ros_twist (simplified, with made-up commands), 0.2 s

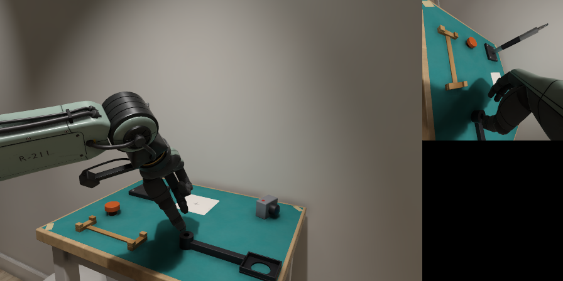R 494 -165 63, 24 -34 -91, 82 57 0, 46, tips 19 23 148, 31 88 150, 8 89 150, -14 48 80. Camera 36 -457 347, 88 42 -22, 44 -90 3

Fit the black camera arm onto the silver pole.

twist: {linear: {x: 0.002, y: -0.002, z: -0.002}, angular: {x: -0.02, y: -0.05, z: 0.03}}
gripper: {position: 0.046}
thumb: {thumb_x: 0.000, thumb_y: 0.000, thumb_z: 0.000}
index: {index_x: 0.000, index_y: 0.000, index_z: 0.000}
middle: {middle_x: 0.000, middle_y: 0.000, middle_z: 0.000}
ring: {ring_x: 0.000, ring_y: 0.000, ring_z: 0.000}
